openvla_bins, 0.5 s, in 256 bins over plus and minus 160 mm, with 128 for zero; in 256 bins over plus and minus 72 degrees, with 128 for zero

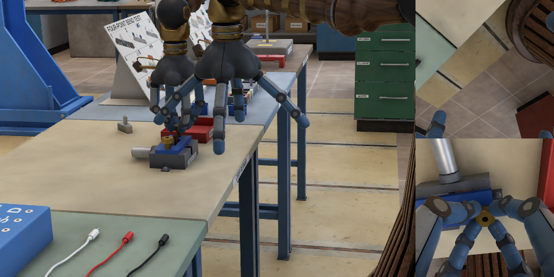R -74 -37 1763, 3 96 29, 92 -14 36, 21, tips 0 -20 179, 21 1 179, 0 20 178, -20 0 179. L 45 -18 1377, 4 96 29, 22 -29 93, 195, tips 0 110 179, 146 0 157, 0 -110 179, -146 0 157. Base. Camera 1352, -4 -96 -29

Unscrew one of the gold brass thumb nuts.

128 129 128 130 167 140 35 128 118 132 142 129 135 127 142 134 113 128 135 128 128 128 128 128 128 255 128 128 128 128 128 128 128 128 128 128 128 128 128 128 128
